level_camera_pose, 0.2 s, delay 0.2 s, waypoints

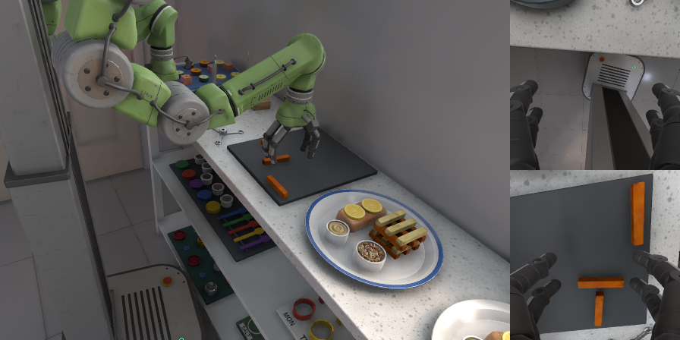R 133 497 783, 0 100 0, -92 0 -40, 87, tips 19 -52 147, 18 51 146, -18 52 147, -18 -52 147. L -222 495 982, 0 100 0, 56 0 -83, 126, tips 18 74 147, 18 -74 147, -18 -74 147, -18 74 147. Base. Camera 565, 5 58 81, 100 -9 0
R533624446500600500408500460087t500500500i500500500m500500500r500500500 L444624495500600500556500417126t500500500i500500500m500500500r500500500 B500500500

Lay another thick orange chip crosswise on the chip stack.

R528627451500600500408500460087m500501500 L445624495500600500556500417126
